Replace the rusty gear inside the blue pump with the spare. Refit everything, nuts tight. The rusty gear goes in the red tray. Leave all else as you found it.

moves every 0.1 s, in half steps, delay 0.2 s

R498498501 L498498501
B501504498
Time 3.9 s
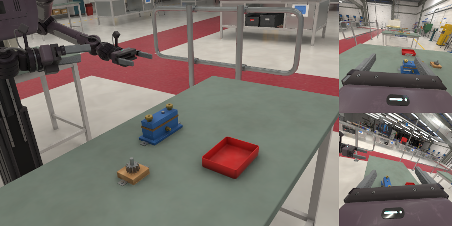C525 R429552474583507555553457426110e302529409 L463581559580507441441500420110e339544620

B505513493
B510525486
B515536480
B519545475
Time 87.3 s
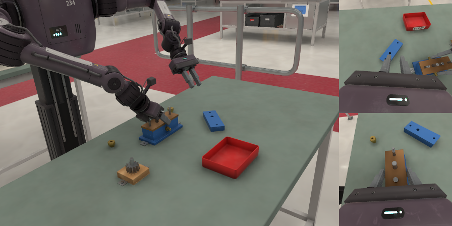C525 R481626503542573554578500438058e388537446 L517604531542570443420500441025e476526642

R496498500500500500490
R498498501500500500490
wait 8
R498494501
R498488501
R498478501
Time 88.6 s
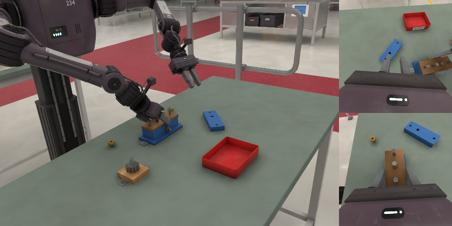C525 R481626503542573554578500438058e388537446 L517604531542570443420500441025e476526642

R498470501
R498468501e501478497
R497464499e503480497
R496464500e500482496
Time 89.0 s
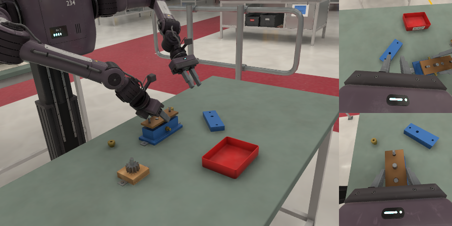C525 R481621503542573553578500438058e387534445 L516604531542570443420500441025e476526642

R496464500e500484496
R497458499
R495446498
R485440491499500498500
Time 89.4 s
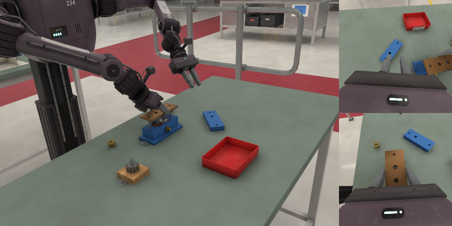C525 R481613503542573553578500438058e386529444 L517604531542570443420500441025e476526642

R472446482499502498500
R452464465502506499500
R429486448500508500500 L492498497502498499500
R418498438500508500500 L476498486502496499500
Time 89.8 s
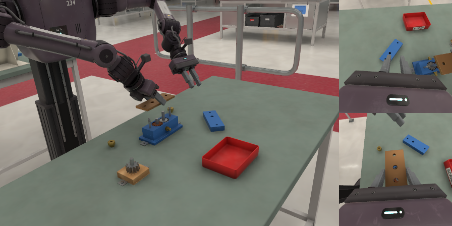C525 R476604499544573552577500436058e378523439 L517604531542570443420500441025e476526642

R418500438502506499500 L459496472500494500500
R419500440502506499500 L441496461500490500500
R419500442500508500500 L429496453500488500500
R421500441500508500500 L421498450500488500500e563496420
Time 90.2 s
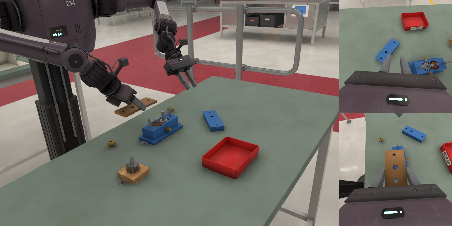C525 R458604486547573550573500432058e358522433 L509604526545571445423500437025e481526637

R421502441500508500500 L421498450500486500500
R425500444500508500500 L426496452502486499500
R429500448500506500500e424490507 L430498455502488499500
R439500457500504500500 L441496461500490500500
